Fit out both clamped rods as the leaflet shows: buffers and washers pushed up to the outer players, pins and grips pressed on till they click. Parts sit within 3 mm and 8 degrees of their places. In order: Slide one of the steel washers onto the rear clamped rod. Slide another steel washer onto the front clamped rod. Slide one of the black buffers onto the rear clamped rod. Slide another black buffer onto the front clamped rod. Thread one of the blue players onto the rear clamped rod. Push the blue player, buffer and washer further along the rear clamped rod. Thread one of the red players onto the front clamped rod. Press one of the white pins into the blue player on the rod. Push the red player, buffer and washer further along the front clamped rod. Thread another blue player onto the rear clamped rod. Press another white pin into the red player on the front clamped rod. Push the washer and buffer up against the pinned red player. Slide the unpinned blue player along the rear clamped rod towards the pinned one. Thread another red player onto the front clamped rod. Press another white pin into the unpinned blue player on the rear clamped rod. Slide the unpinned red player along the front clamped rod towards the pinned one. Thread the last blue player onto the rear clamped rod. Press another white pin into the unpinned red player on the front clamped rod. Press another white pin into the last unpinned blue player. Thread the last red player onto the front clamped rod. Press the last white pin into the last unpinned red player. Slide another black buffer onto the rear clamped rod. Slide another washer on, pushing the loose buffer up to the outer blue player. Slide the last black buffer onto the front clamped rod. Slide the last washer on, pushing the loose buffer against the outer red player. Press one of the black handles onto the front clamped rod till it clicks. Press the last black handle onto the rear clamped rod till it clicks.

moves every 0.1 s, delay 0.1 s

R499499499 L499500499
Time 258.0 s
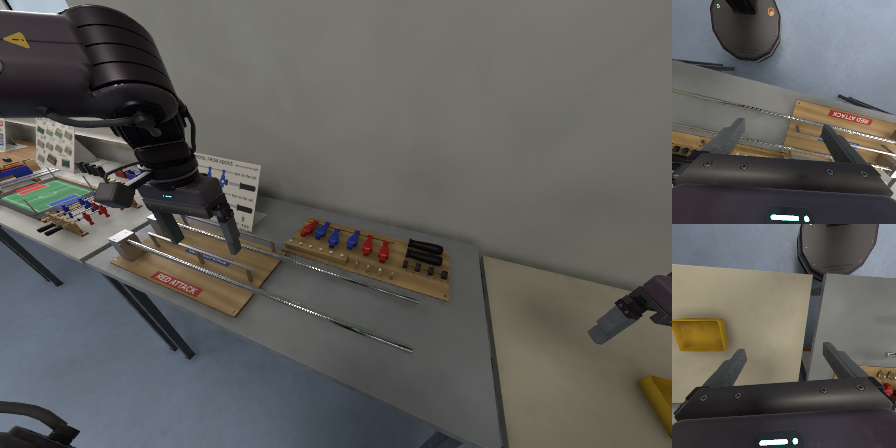C537 R622591294500600500402500522110e615504220 L445570328500600500402500522110e406497262 E513537

R499497499 L499498499
R500493499e500493502 L499493499e501493502
R500486499e500486502 L500486499e501485502
R499480499e500480502 L500480499e501480502
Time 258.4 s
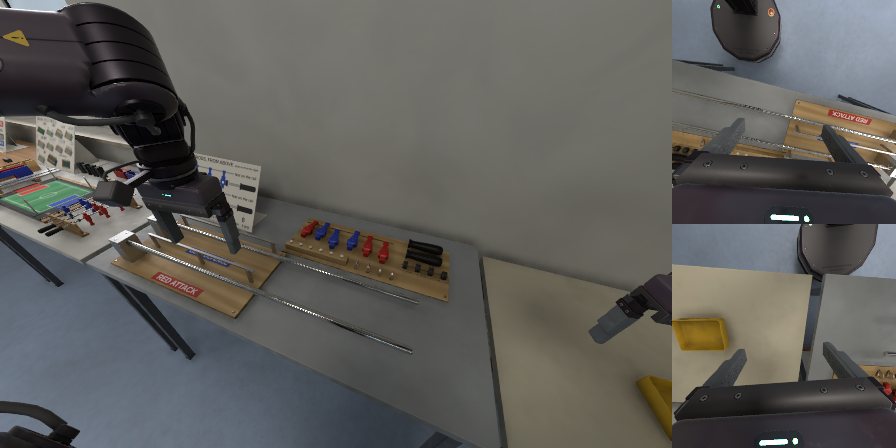C537 R622591294500600500402500522110e615504220 L445570328500600500402500522110e406496262 E513537

R499475499e499478502 L499475498e502478501
R499474499e498477502 L499474499e503477500
R500477498e499479502 L499477499e503478501
R500479498e500480502 L500480499e501480502
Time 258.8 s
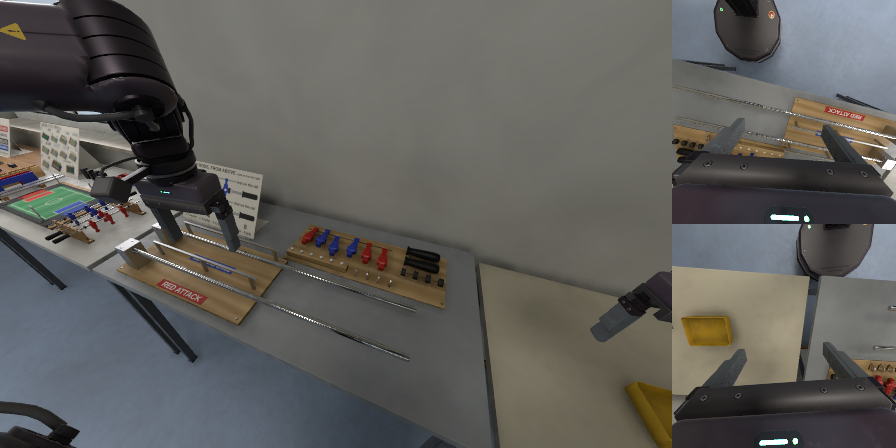C537 R622589294500600500402500522110e615503220 L444568328500600500402500522110e406496261 E513537

R499480499e500480502 L500480499e501480502
R499480499e500480503 L499480499e501480502
R499480499e500480503 L499480499e501480502
R500480499e500480502 L499480499e501480502
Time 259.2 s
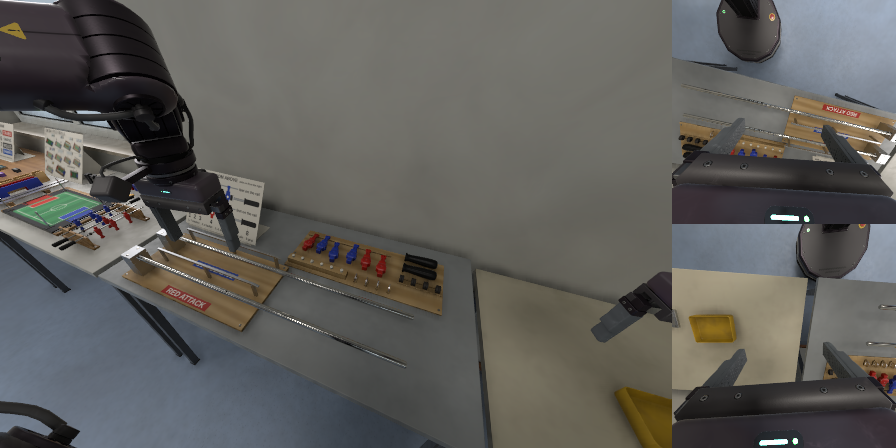C537 R622589294500600500402500522110e615503220 L444568328500600500402500522110e406496261 E513537

R500479499e500480502 L500479499e501479502
R499479499e500479502 L500480498e501479502
R499479499e500479502 L499480498e501479502
R500481498e500480502 L499480499e501480502
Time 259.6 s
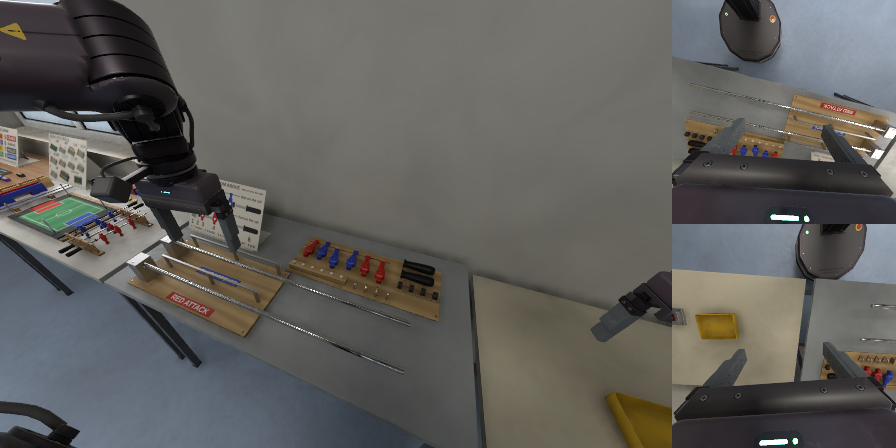C537 R622589294500600500402500522110e615503220 L445569328500600500402500522110e406496261 E513537

R499484498e501482503 L499484499e500482503
R499490499e502486503 L499490499e499486504
hold
hold
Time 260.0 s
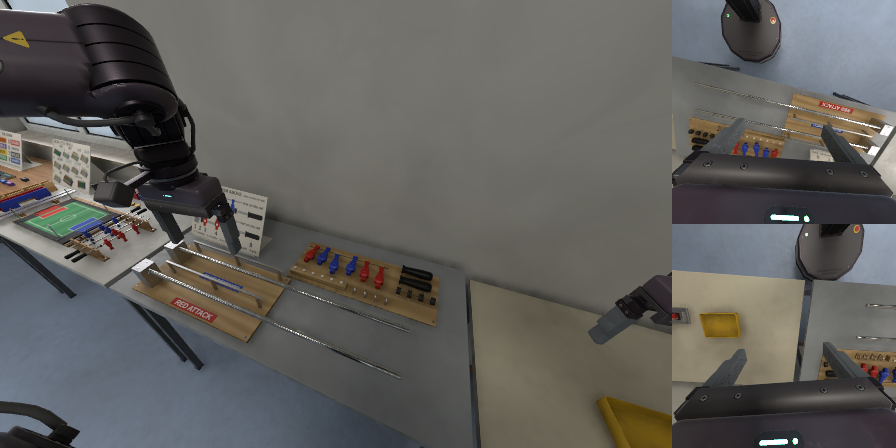C537 R622592294500600500402500522110e615504220 L445570328500600500402500522110e405497262 E513537

hold
hold
hold
B501501500
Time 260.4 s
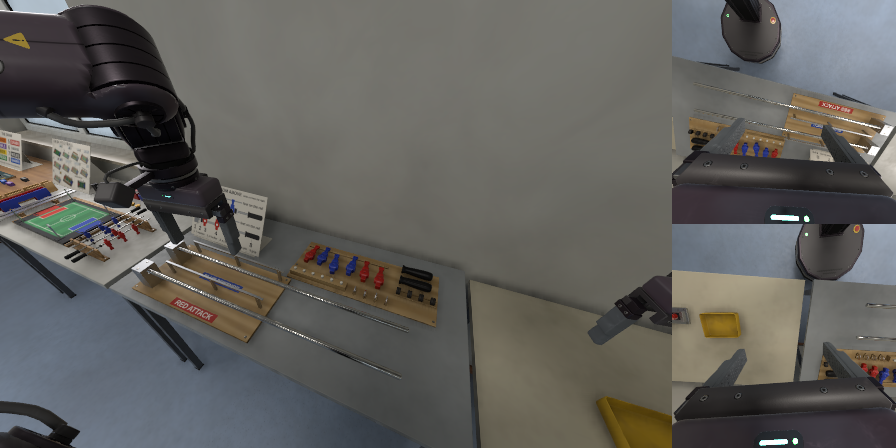C537 R622591294500600500402500522110e615504220 L444570328500600500402500522110e405497262 E513537

B503506499
B508514497
B513522495
B517529493
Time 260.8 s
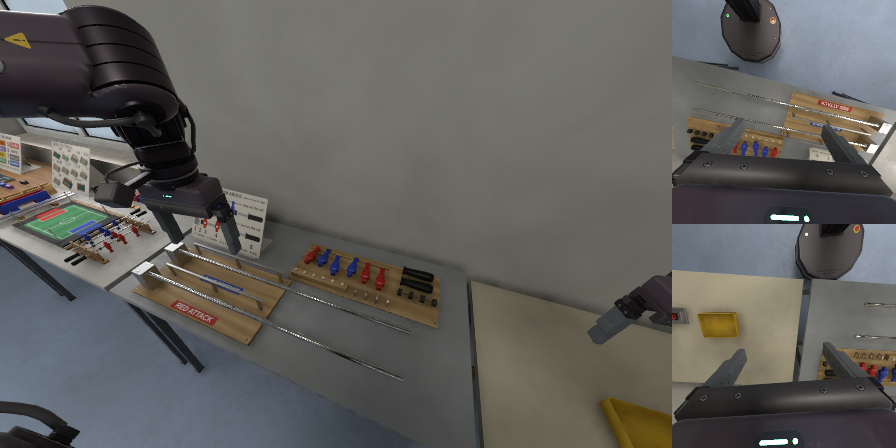C537 R621592295499600500402499522110e614504222 L444570328500600500402499522110e404497263 E513537

B521536491
B525542490
B528547489
B530552488
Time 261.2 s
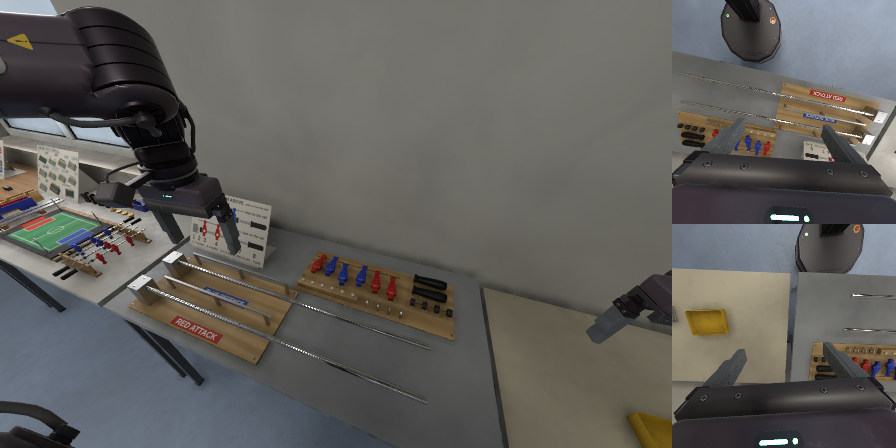C537 R622591295500600500402500522110e615504221 L444570328500600500402500522110e405497262 E513537

B532555487
B533557487
B535559486
L499500499 B535559486
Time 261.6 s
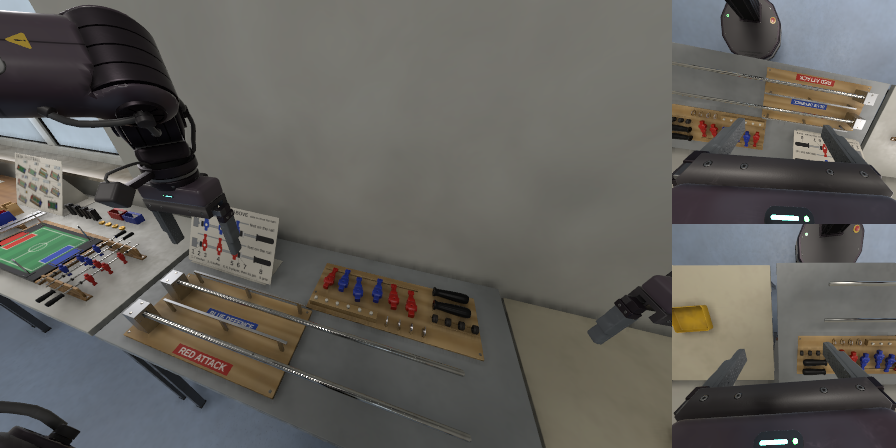C537 R622591294500600500402500522110e615504221 L444570328500600500402500522110e406497262 E513537

B534558486
B533556487
B531554488
B529550489
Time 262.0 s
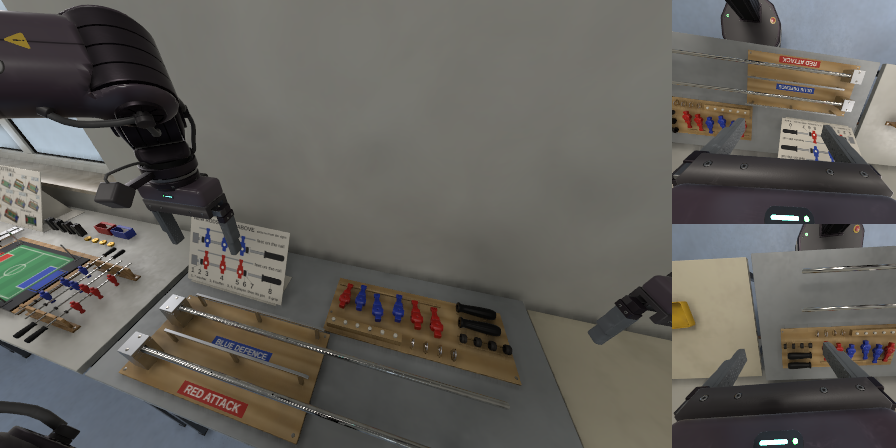C537 R622591294500600500402500522110e618504218 L445570327500600500402500522110e408497259 E513537

B526544489
B523538491
B519532492
B514525494
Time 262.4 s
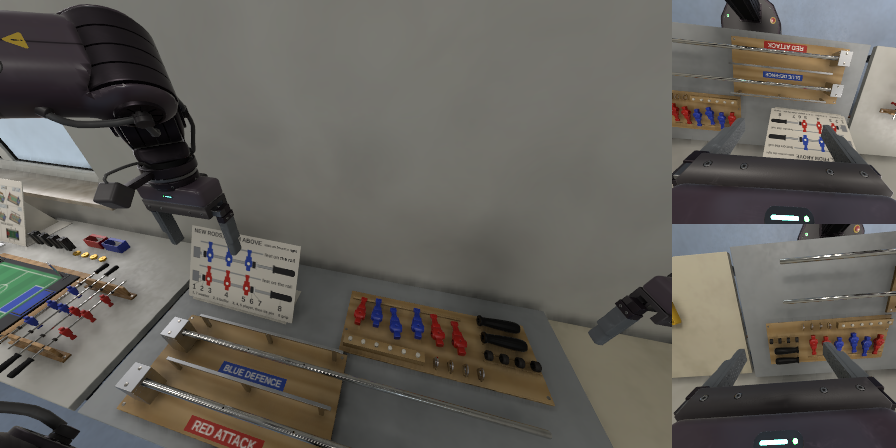C537 R622591294500600500402500522110e616504219 L445570327500600500402500522110e406497261 E513537

B510517496
B506509498
hold
hold
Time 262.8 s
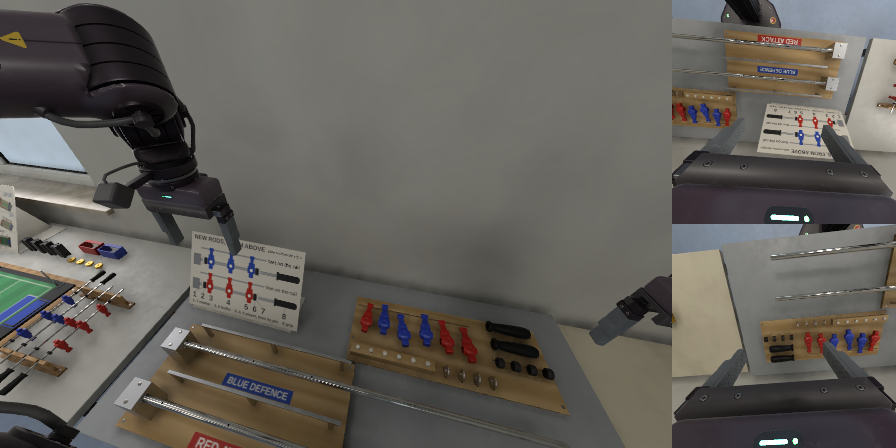C537 R622591294500600500402500522110e616504219 L445570327500600500402500522110e406497261 E513537

hold
hold
hold
hold
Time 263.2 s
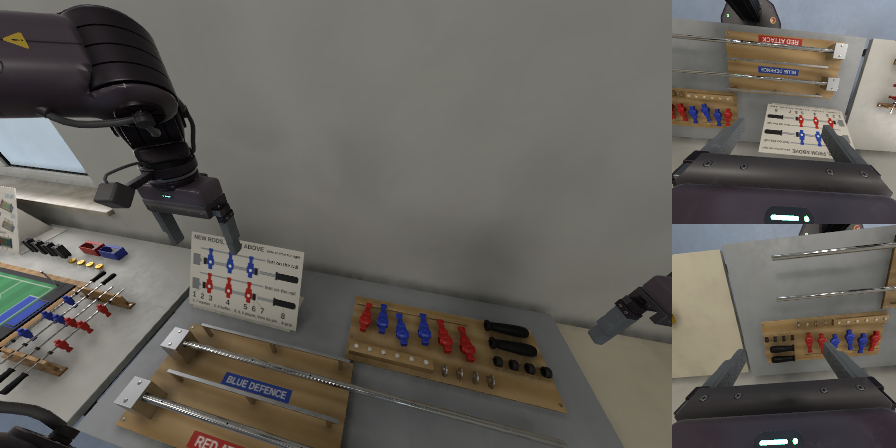C537 R622591294500600500402500522110e615504220 L445570328500600500402500522110e405497262 E513537

hold
hold
hold
hold
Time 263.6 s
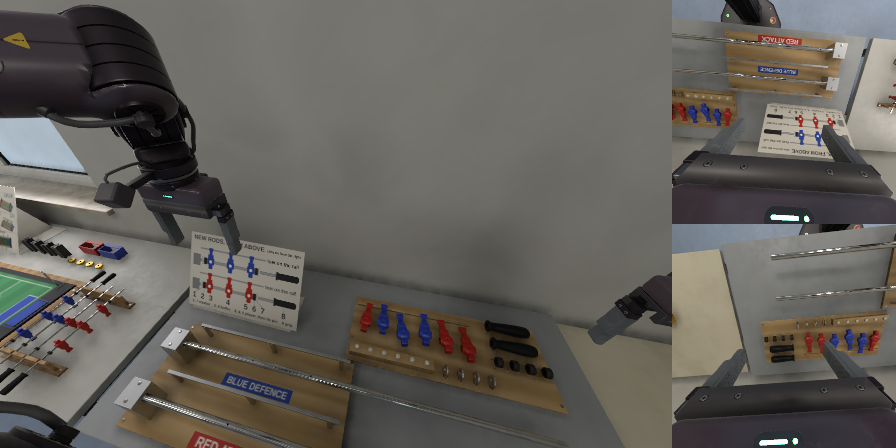C537 R622591294500600500402500522110e615504220 L445570328500600500402500522110e406497262 E513537

E495507
E480528
E462554
E450570
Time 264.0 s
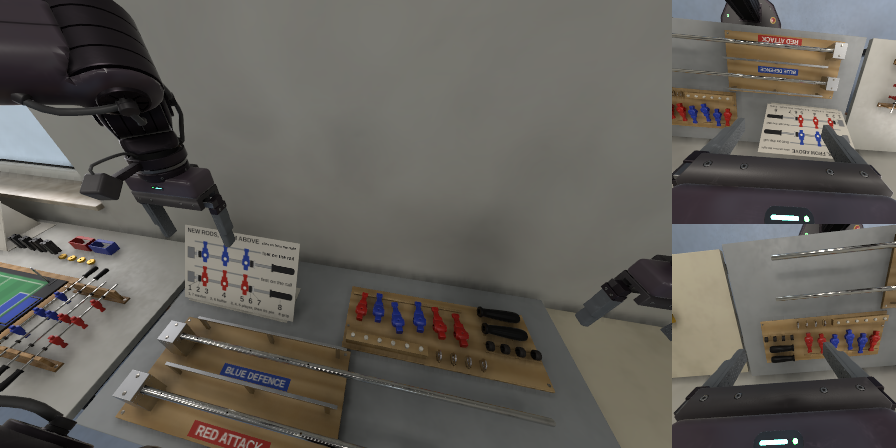C542 R617589303500600500401500515110e616502229 L438568324500600500401500515110e404495256 E509543

E454565
E470542
hold
hold
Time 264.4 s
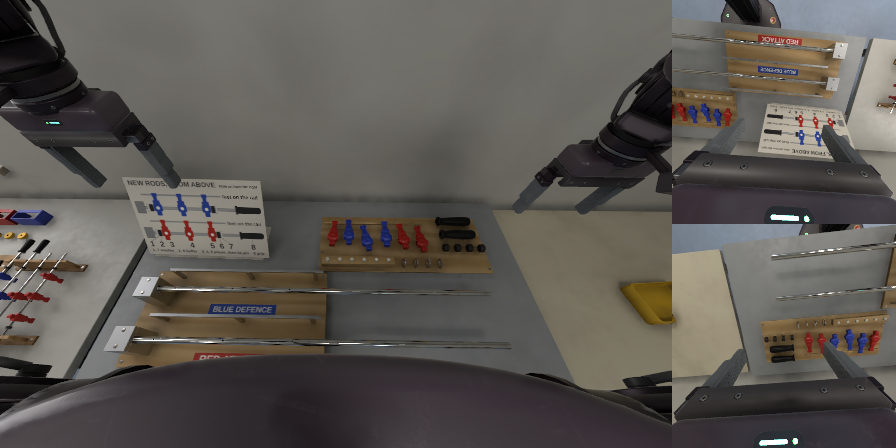C555 R604585323500600500400500500110e614498249 L424564316500600500400500500110e401491243 E500556

hold
hold
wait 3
R501499498
R504500498501501501500
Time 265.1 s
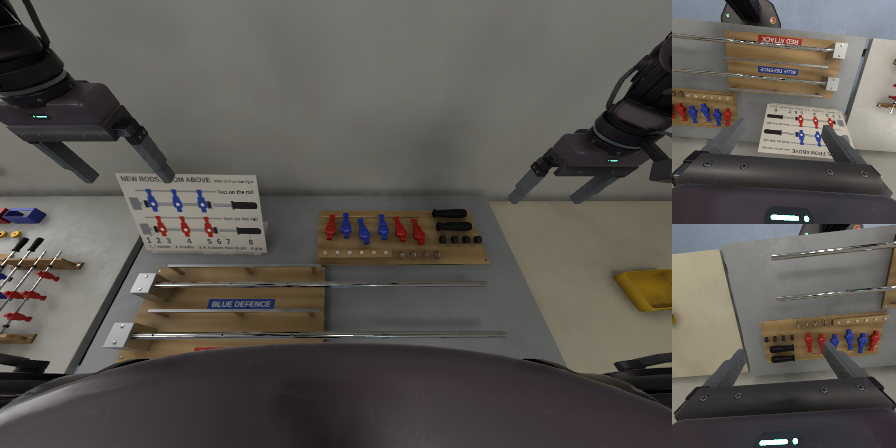C556 R604585323500600500400500499110e614498250 L424564316500600500400500499110e401491243 E500556

R507501497
R510502495502501502500
R513503494503502503500
R515505492503502504500
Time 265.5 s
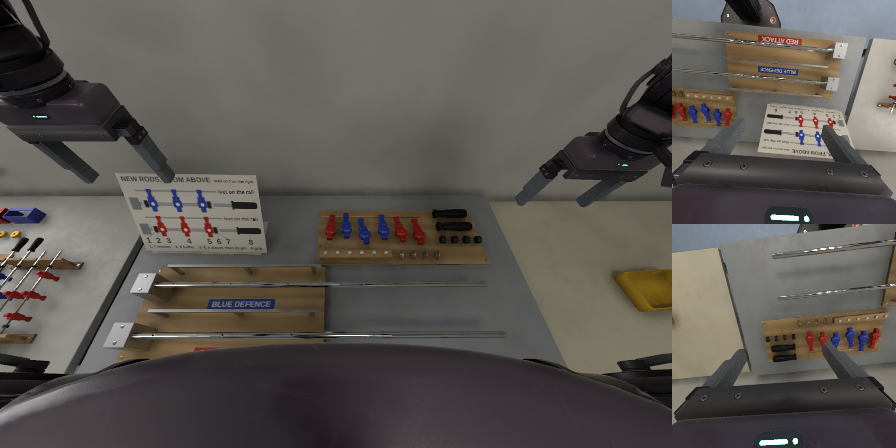C556 R609586322497600503400496502110e618501246 L424564316500600500400500499110e401491243 E500556

R517507491503501504500
R516510491503501505500
R514514491503501506500e515521486
R511518491504500506500e516526486
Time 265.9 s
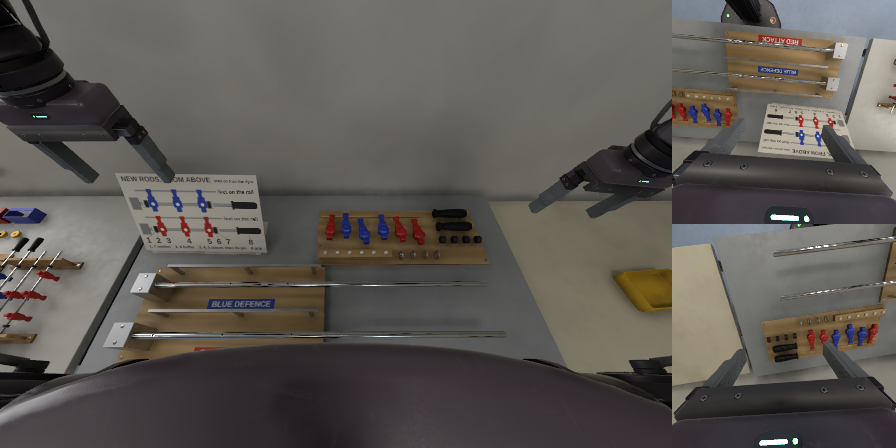C556 R615591319488599508401488503110e624509239 L424564316500600500400500499110e401491243 E500556

R508523491504499507500e516529487
R502526492503498508500e516533490
R496529495503496508500e515535495
R488532497503493508500e513537499
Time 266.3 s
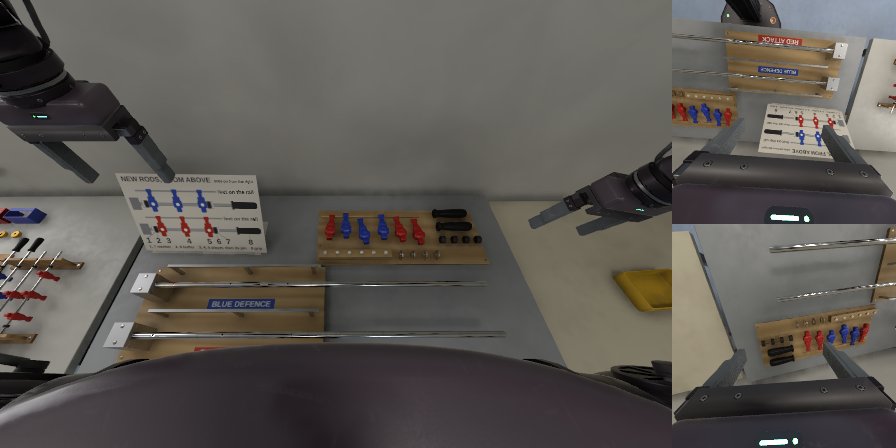C555 R617603317476596512403476498110e630523234 L424564316500600500400500499110e400491243 E500556

R480533500503491508500e512540503
R473533503503489508500e510542509
R466532507504487508500e508542513
R460531509504485507500e505538519
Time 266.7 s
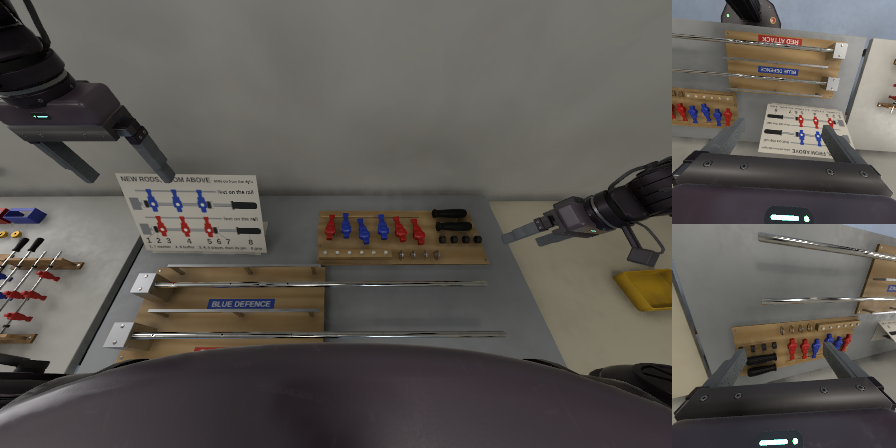C556 R606618318462592511408464481110e635540236 L424564316500600500400500499110e400491243 E500556

R455527511504482505500
R452524510504481504500e499533529
R451520511505479502500e496529532
R452516511506477500500e494518537
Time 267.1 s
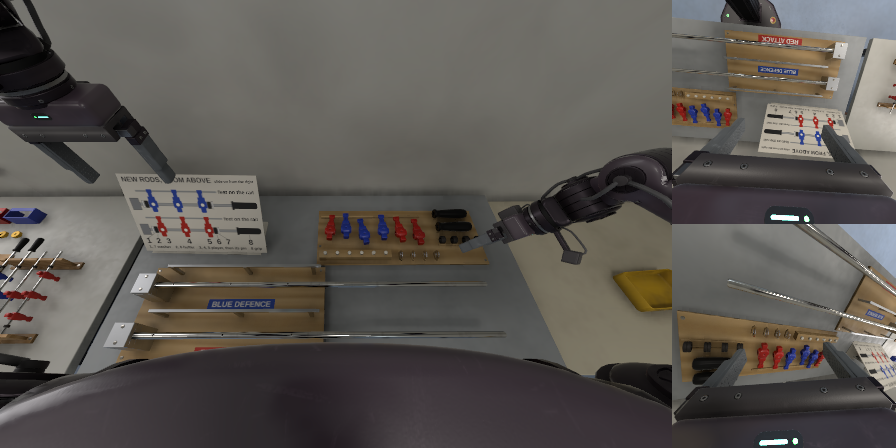C556 R583630324454588503423461449110e634554249 L424564316500600500400500499110e400490243 E500556

R453512510506477499500e491512540
R456509509506476497500e488508542
R461508508506476495500e486502541
R468505508506476493500e484497540
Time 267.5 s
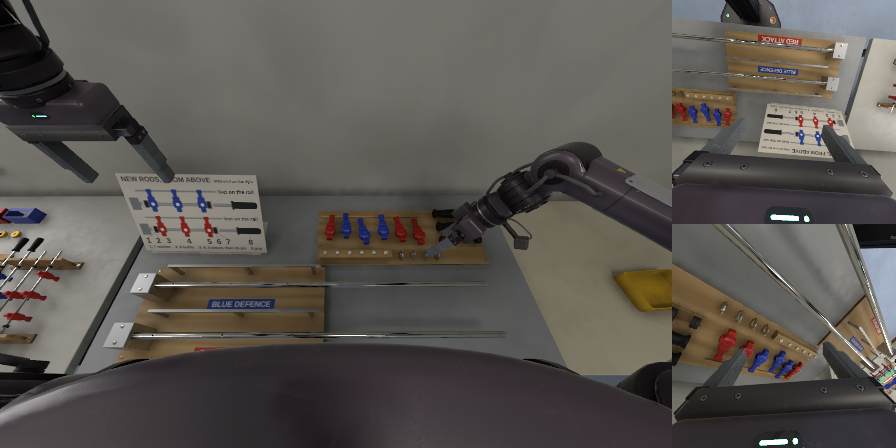C556 R567634328457590496442469425110e630557265 L424564316500600500400500499110e401490243 E500556

R475503507507477492500e484492536
R481502507507478491500e483488533
R486500507506480490500e482487530
R492499507506482489500e483484529
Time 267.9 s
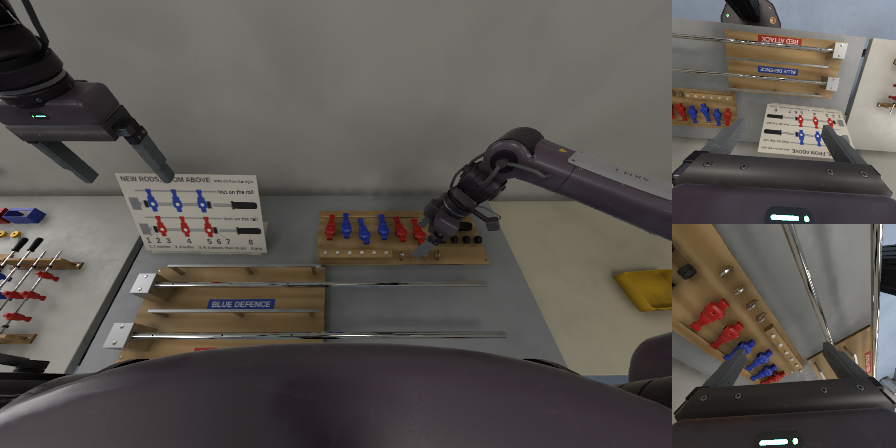C556 R558635331472596493468484407110e623552280 L424564316500600500400500499110e401490242 E500556

R497498508506483489500e483481524
R501497508505485490500e483481520
R503496508504487491500e485484517
R504496507504489491500e486486514
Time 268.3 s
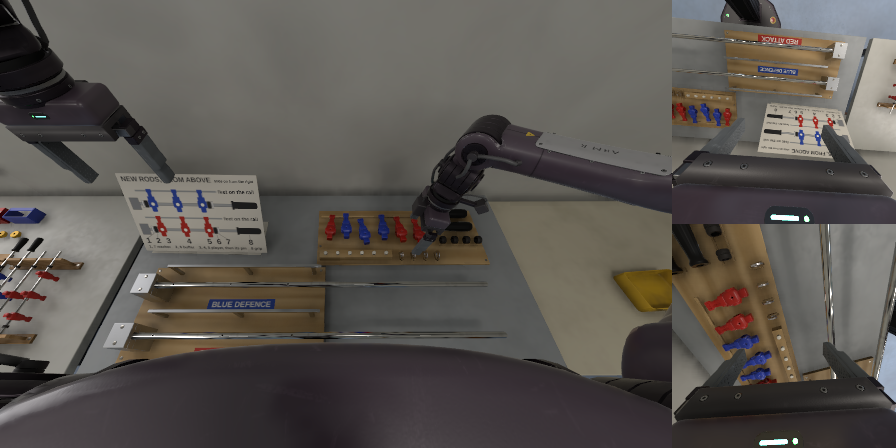C556 R558635335489599496489494401110e616545288 L424564316500600500400500499110e401491242 E500556

R505496506504491492500e488487511
R505496505503493494500e489489509
R504496504502495496500e491491507
R503498502501497497500
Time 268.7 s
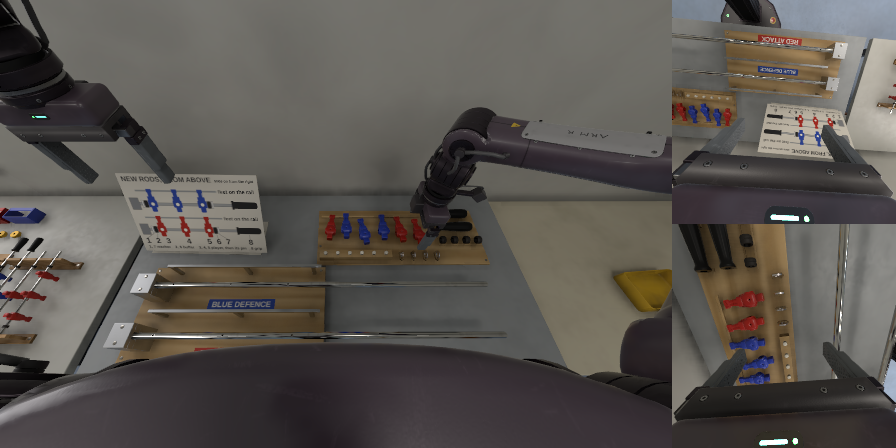C556 R560633338499600499500499400110e612539291 L424564316500600500400500499110e401491242 E500556

hold
R500499499
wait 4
R500499498
R500499497
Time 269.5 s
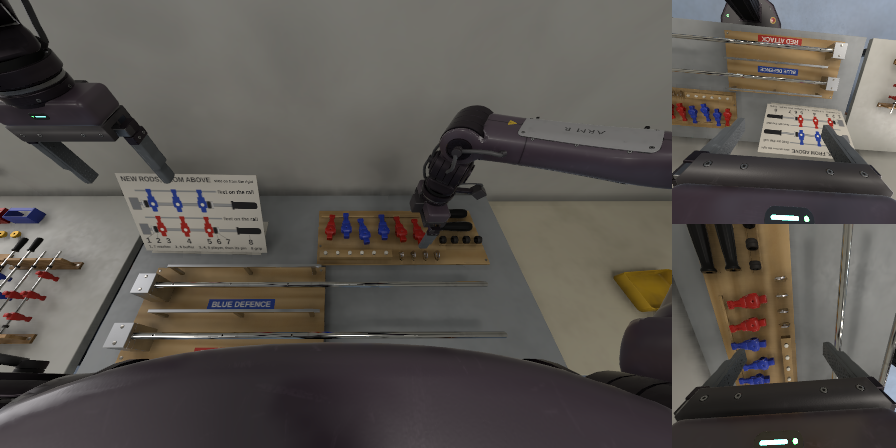C556 R560633338500600500501500400110e612539292 L424564316500600500400500499110e401491242 E500556

hold
hold
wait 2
L497500498
L493500497501501500500
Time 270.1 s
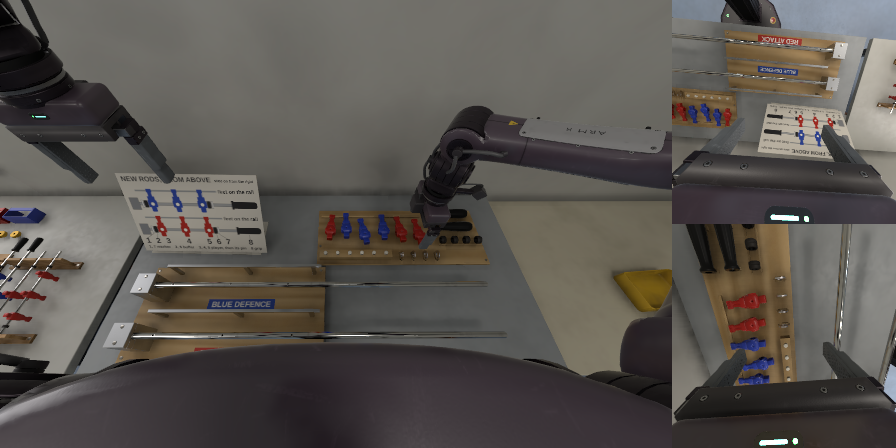C556 R560633338500600500501500400110e612539291 L423564315500600500400500500110e400491242 E500556

L490500496502503499500
L486502495502504499500
L482503494502504499500
L479504493502505499500
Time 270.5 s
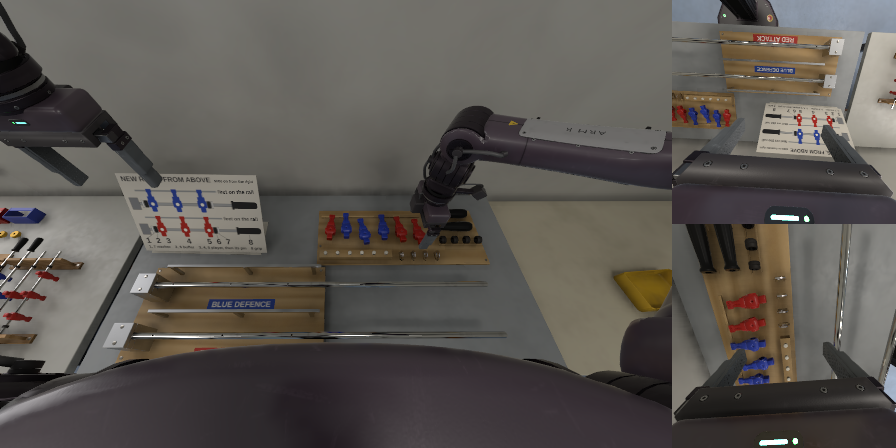C556 R560633338500600500501500400110e612539291 L417565314502600503400501505110e397493238 E500556

L477506491502507499500e492508487
L476509489503508498500e490510485
L476512488503509498500
L477516487503511498500
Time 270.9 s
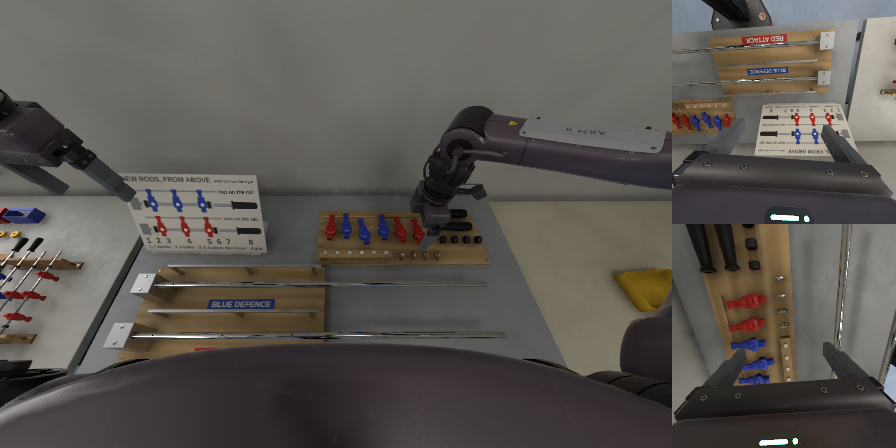C556 R560633338500600500501500400110e612539292 L407570310505600506402504517110e392499230 E500556

L479520485503513497500
L482523485503515497500e485524487
L486526486503517497500e484527490
L492530486502519496500e484529492
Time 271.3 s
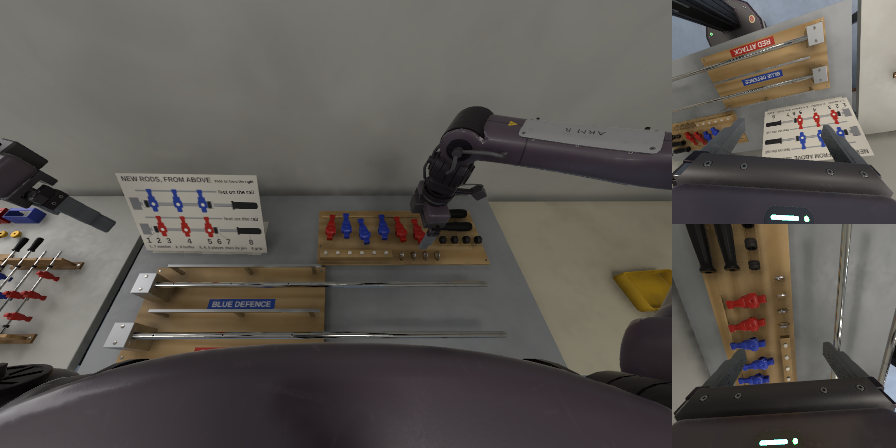C556 R560633338500600500501500400110e612539292 L399580304512599509408508539110e386510223 E500556

L498533487503521496500e485530494
L503535488503524496500e485532496
L509536490504527497500e486533501
L515536492504529497500e486535504
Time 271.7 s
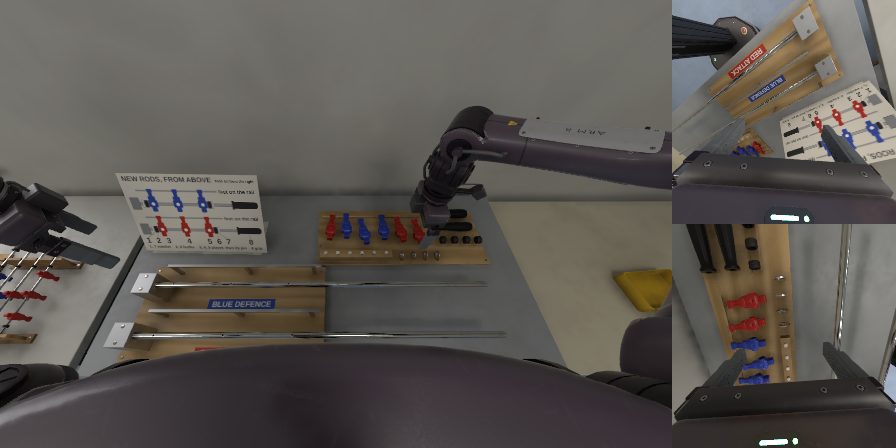C556 R560633338500600500501500400110e612539292 L400598300523597507433510574110e380523220 E500556

L521535494505531496500e488535509
L525534495505533497500e489534513
L528531496506534498500e491532516
L529528497506536498500e492529520
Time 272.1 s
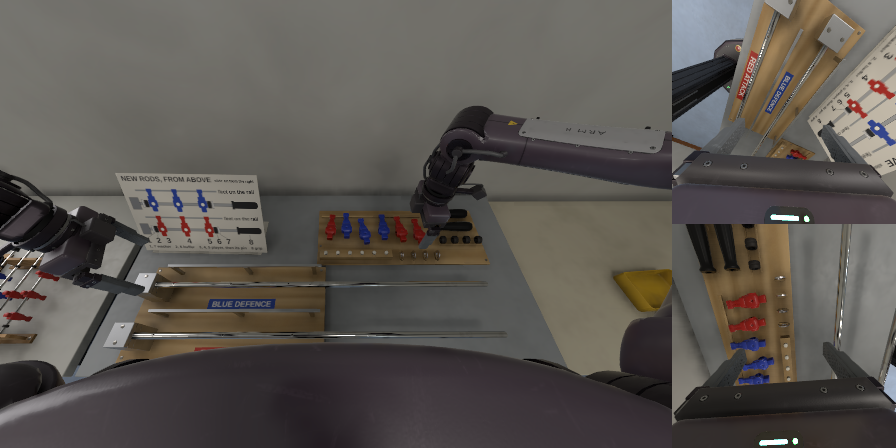C556 R560633338500600500501500400110e612539292 L410611298529596502472506596110e375537224 E500556

L529526497506537498500e494525524
L529523496507537499500e496521524
L528520496507537500500e497516525
L525518496507537501500e499512528
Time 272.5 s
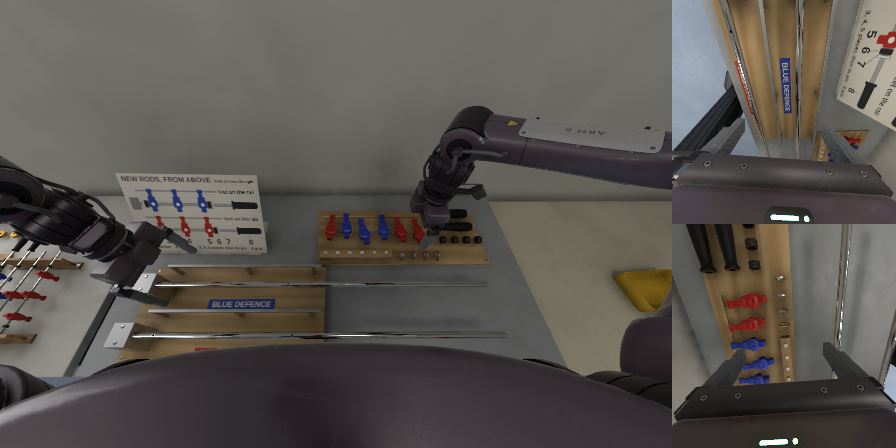C556 R560633338500600500501500400110e612539292 L422622297530595494528497596110e373547234 E500556

L521516495506536502500
L517513496506535502500
L513511495505533503500e501505525
L510509495504531503500
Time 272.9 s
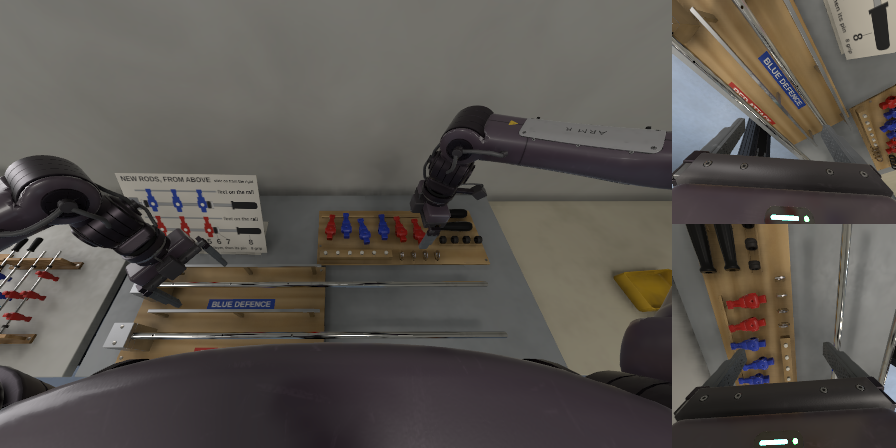C556 R560633338500600500501500400110e612539291 L429628295522597488574492567110e373550244 E500556

L507508496504529503500
L503507496503527504500e503503520
Re499502500 L500505497503524504500e504487520
L499503498502521504500e504485517
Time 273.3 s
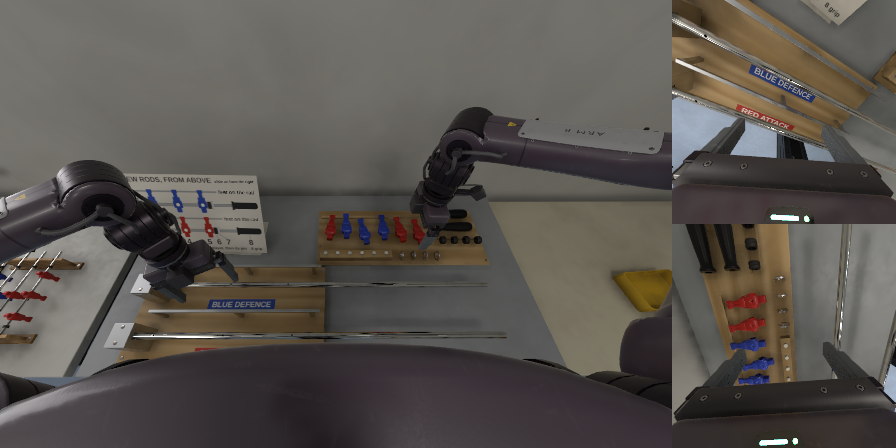C556 R560633338500600500501500400110e612539291 L431632294511598486595494532110e375550252 E500556

L498503497502520504500
L497502497501517504500e504494513
L497501497500512503500
L497501498501509502500
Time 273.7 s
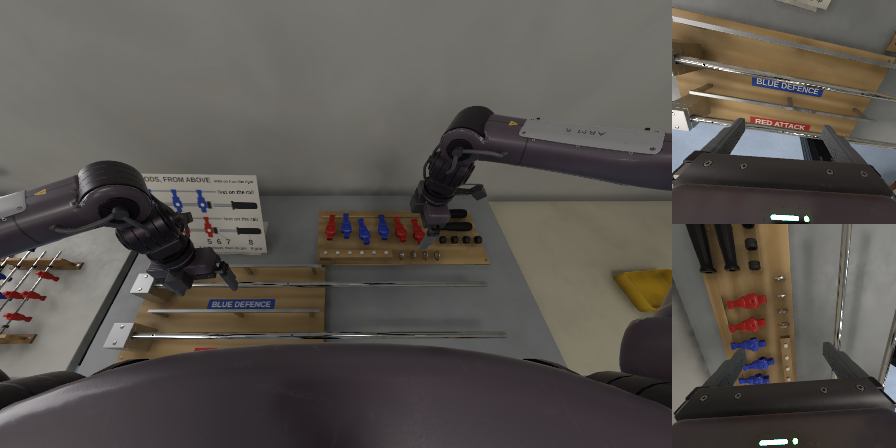C556 R560633338500600500501500400110e612539291 L430632294502599486600499506110e376546257 E500556

L498500498500506501500
hold
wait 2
L501500499
R501500499500500500460 L501501499501500500460
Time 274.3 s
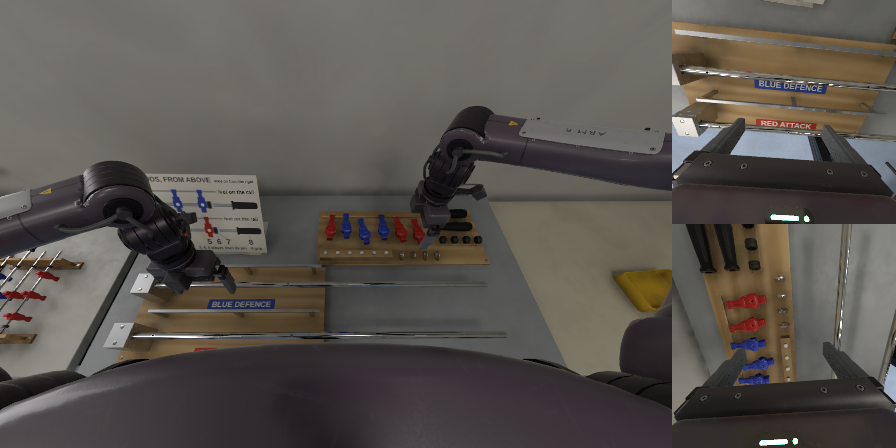C556 R560633338500600500501500400110e612539291 L429633294500599486600500501110e376546257 E500556

R501509499500500500460 L501505498501500500460
R500520499501500500460 L501511498501500500460e503498505
R501534499 L501519498
R501545499e490518510 L500525499
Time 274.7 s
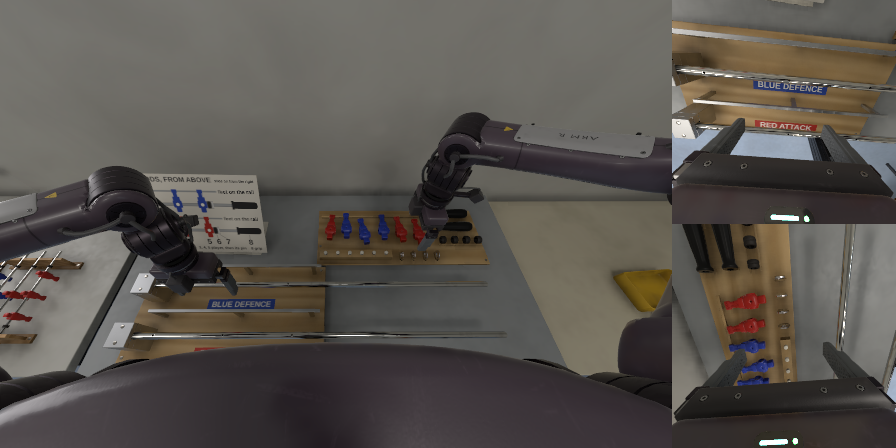C556 R560639338500600500501500400109e611543293 L429636294500599487600500501102e376546259 E500556

R501550499500500500460 L500523499500500500465
R501548500501500500460 L500515499
R500538499501500500467 L500507499
R500526498
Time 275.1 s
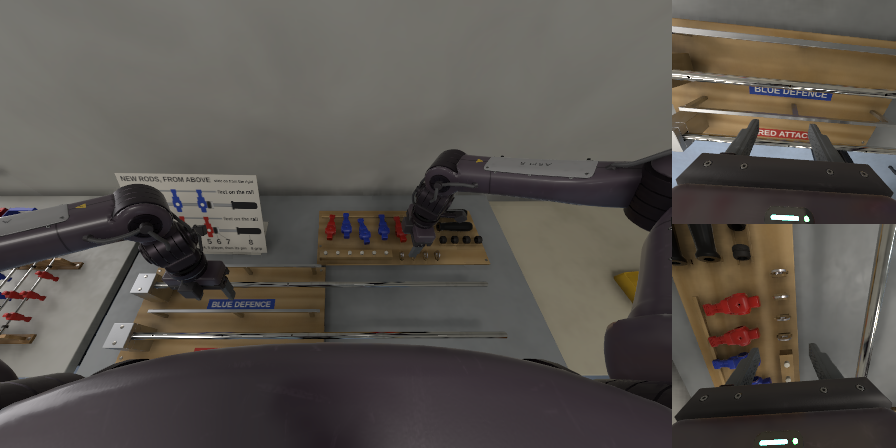C556 R561660338500600500501500400065e607552296 L429645293500599486600500501070e377547260 E500556

R501513498
hold
hold
hold
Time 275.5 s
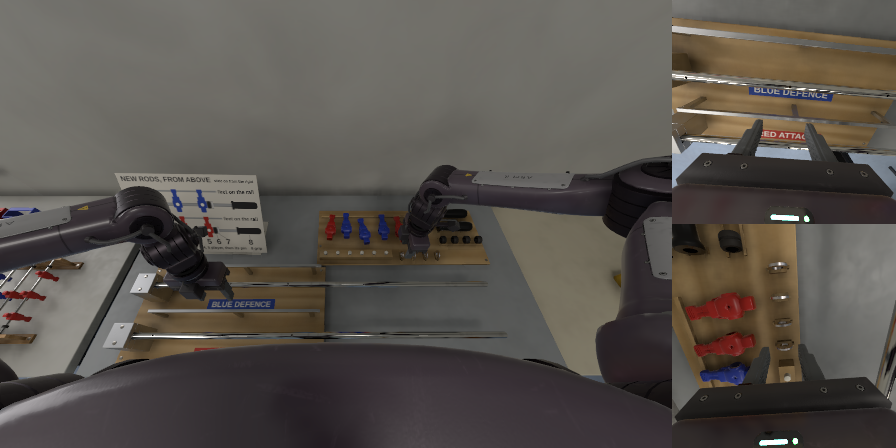C556 R561665338500600500501500400040e607554297 L429645293500599487600500501059e377547260 E500556

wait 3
L501499498
L502499498
hold
hold
